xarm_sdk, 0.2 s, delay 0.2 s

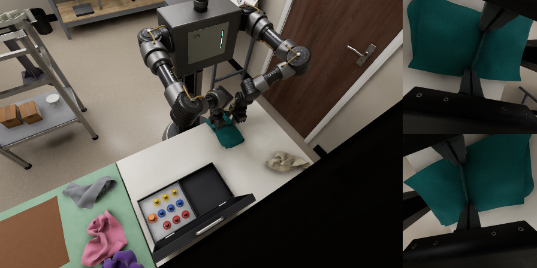R 370 -47 862, 2 10 -99, 99 -16 0, 2. L 389 52 861, -1 -10 -99, -99 11 0, 2. Base. Camera 896 -499 1835, -46 30 -84, 49 87 5
right.set_servo_cartesian([370.4, -47.3, 862.0, -180.0, -6.0, 80.8])
right.set_gripper_position(18)
left.set_servo_cartesian([388.6, 52.3, 861.4, 179.9, -6.0, -96.1])
left.set_gripper_position(15)
base.move(0.0, 0.0, 0.0)

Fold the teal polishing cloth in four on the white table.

right.set_servo_cartesian([366.5, -47.4, 860.4, -180.3, -5.9, 79.6])
right.set_gripper_position(0)
left.set_servo_cartesian([385.6, 52.7, 859.7, 180.2, -6.1, -99.6])
left.set_gripper_position(6)
